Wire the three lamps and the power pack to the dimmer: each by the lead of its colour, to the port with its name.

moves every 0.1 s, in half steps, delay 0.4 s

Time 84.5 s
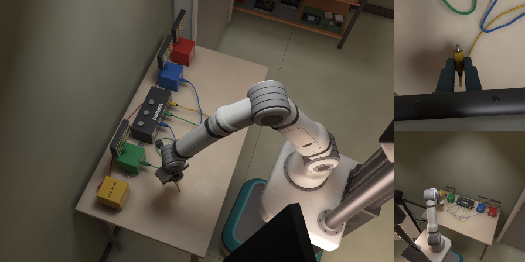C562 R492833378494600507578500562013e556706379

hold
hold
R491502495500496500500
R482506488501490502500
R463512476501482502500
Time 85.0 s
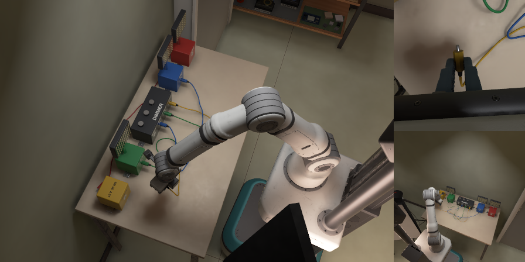C562 R486833370494600505563500577013e553708376

R445518466501476502500
R429526457500472500500
R420530456501472502500
R421528465499474503500
R430526474499476503500
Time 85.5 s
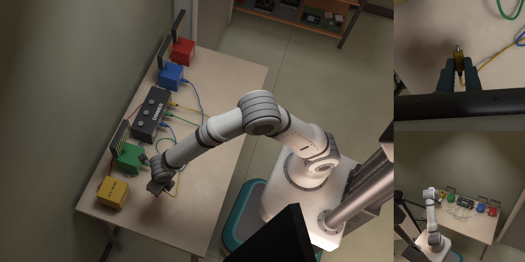C562 R481835367493600505556500583013e551711374

R448518488499484503500
R467512498501492502500
R486504503
hold
hold
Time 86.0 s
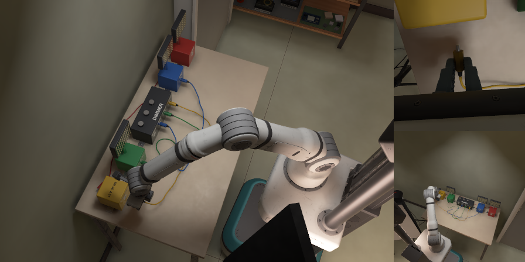C562 R462842358491600503536500593013e538724370

R500498500
hold
R494500500
R486500503
R462498513
R447498519
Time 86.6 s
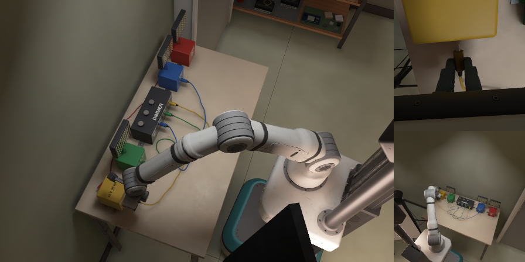C562 R459843359490599503534500594013e536727369

R471500509
R496500501
R502500499
hold
R502500499
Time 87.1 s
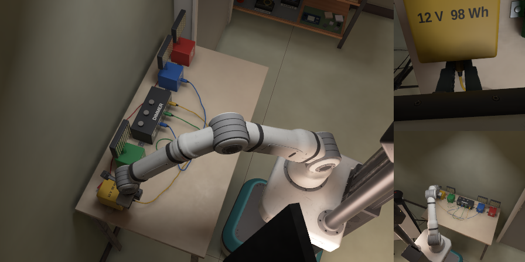C562 R454842360492600503534500594013e533731370

hold
R502500499500498500512
hold
R502500499500500500500
hold
hold
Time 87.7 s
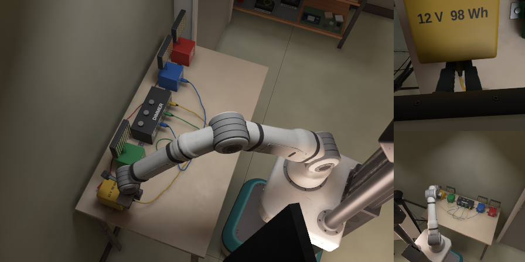C562 R454843360491600503534500594013e533730370

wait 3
R506490498
R515478494
R530458488
R543444485
R562436484501500502500
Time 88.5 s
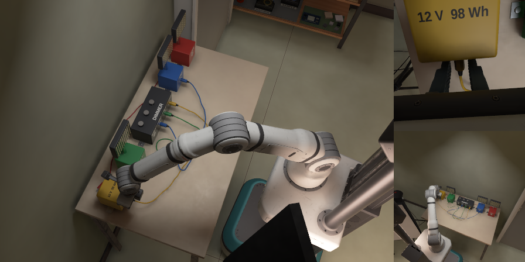C562 R454843360491600503534500594025e533730370

R577442493
R575458531501500502500
R560476571
R548490599500500500500
R539496605
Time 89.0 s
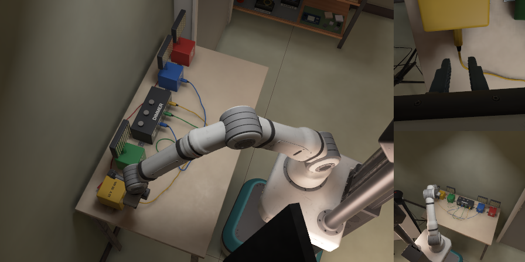C562 R463832357490599503534500594025e542720370

R535496604501500502500
R533498605
R534498607503500501500
R532498608503500501500
R532496608501500502500
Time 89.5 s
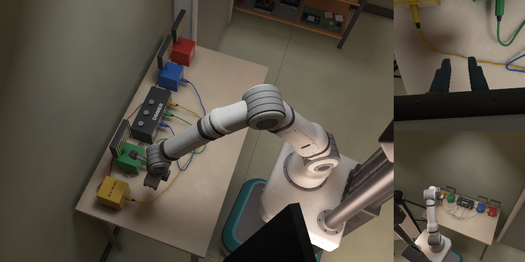C562 R478826374488599504534501594025e554707378

R532496608501502502500
R533498605501502502500
R529500607503500503500
R523502607
R512508605
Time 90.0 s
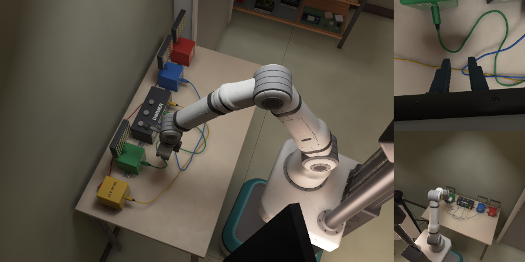C562 R487826402487599504533501594025e560703391

R480528585501500502500
R452548562
R446564537
R458568519
R475554508
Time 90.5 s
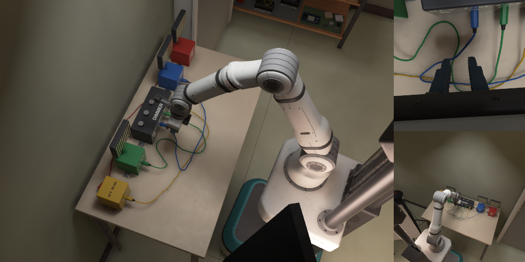C562 R493826429485599505534500594025e563703403

R486536503
R494516500
R498504501
hold
hold
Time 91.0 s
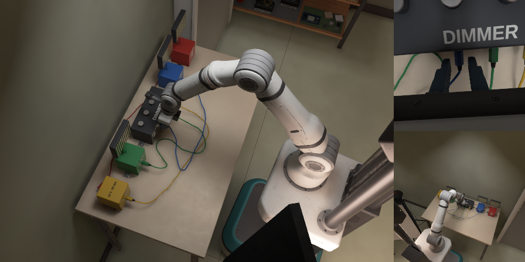C562 R483840439484599505534500594025e550715411

R500500500500500500475
hold
hold
hold
hold
hold
